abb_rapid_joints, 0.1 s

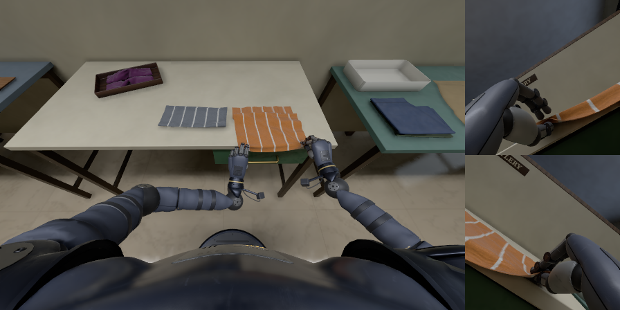R joints -12 50 -20 104 -93 -25 136, 530 -319 859, 81 10 -58, 57 7 82, 0, tips 14 43 124, 26 47 125, 6 51 126, -10 43 56, -22 42 51. L joints 36 11 -100 79 -79 -87 117, 507 -52 848, 95 -15 -26, -26 3 -97, 10, tips 15 -34 124, 24 -61 125, 6 -59 125, -10 -40 66, -21 -39 60. Torso joints 705. Base. Head 0 57. Camera 120 0 1402, 54 0 -84, 0 -100 0
T_ROB_R: MoveAbsJ [-11.8,50.2,-20.5,104.5,-92.7,-25.5,136.3], vmax, fine, tool0;
T_ROB_R: g_MoveTo 0.0;
T_ROB_R: Set_thumb [13.9,42.8,124.5];
T_ROB_R: Set_index [25.6,47.3,124.8];
T_ROB_R: Set_middle [6.0,51.2,125.7];
T_ROB_R: Set_ring [-10.4,43.3,55.6];
T_ROB_R: Set_little [-22.0,41.9,51.0];
T_ROB_L: MoveAbsJ [35.6,11.2,-99.6,79.0,-78.9,-87.0,117.5], vmax, fine, tool0;
T_ROB_L: g_MoveTo 10.3;
T_ROB_L: Set_thumb [15.3,-34.5,124.5];
T_ROB_L: Set_index [23.6,-60.7,125.3];
T_ROB_L: Set_middle [6.3,-58.7,125.5];
T_ROB_L: Set_ring [-9.9,-40.0,65.9];
T_ROB_L: Set_little [-21.2,-39.0,59.8];
Set_torso [704.7];
Set_base [0.0,0.0,0.0];
Set_head [0.0,57.3];

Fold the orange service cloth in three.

T_ROB_R: MoveAbsJ [-11.8,50.2,-20.5,104.5,-92.8,-25.5,136.3], vmax, fine, tool0;
T_ROB_R: Set_thumb [18.3,72.0,109.9];
T_ROB_R: Set_index [19.3,35.1,119.5];
T_ROB_R: Set_middle [4.7,36.4,116.9];
T_ROB_R: Set_ring [-10.6,43.0,55.6];
T_ROB_R: Set_little [-21.3,41.0,51.7];
T_ROB_L: MoveAbsJ [35.3,11.0,-99.7,78.3,-79.1,-87.1,117.9], vmax, fine, tool0;
T_ROB_L: g_MoveTo 1.7;
T_ROB_L: Set_thumb [15.3,-39.5,124.5];
T_ROB_L: Set_index [23.6,-55.7,125.3];
T_ROB_L: Set_middle [6.3,-53.7,125.5];
T_ROB_L: Set_little [-20.9,-39.1,60.0];
Set_base [0.1,0.0,0.0];
